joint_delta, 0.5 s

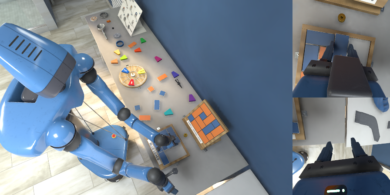R joints 17 34 105 0 -109 120, 635 -388 1008, 47 -15 -87, 57 -70 43, 59. L joints -35 43 58 -30 -85 62, 673 -69 870, 49 26 -83, 47 -88 0, 46. Torso joints 607. Base. Camera 514 -481 2178, -4 51 -86, 100 5 -2

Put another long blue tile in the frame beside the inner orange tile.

R500500501500500500500 L501492496501518505513 B500500500
